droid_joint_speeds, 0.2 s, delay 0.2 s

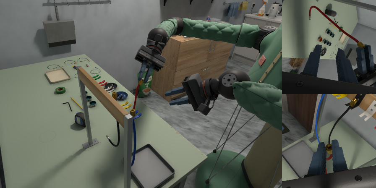R joints 90 15 -83 99 -96 35 -24, 730 330 358, 15 86 -48, 88 10 46, 12. L joints 46 93 -41 140 -120 44 135, 620 379 319, 78 -29 -55, 53 -15 83, 28. Torso joints 632. Camera 667 927 687, 9 -83 -55, -99 -15 5

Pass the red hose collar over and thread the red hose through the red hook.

[0.10, -0.16, 0.06, -0.15, -0.61, 0.42, 1.45, 1.00, -0.09, 0.21, -0.01, 0.00, 0.23, -0.24, -1.15, 0.74, -0.029]
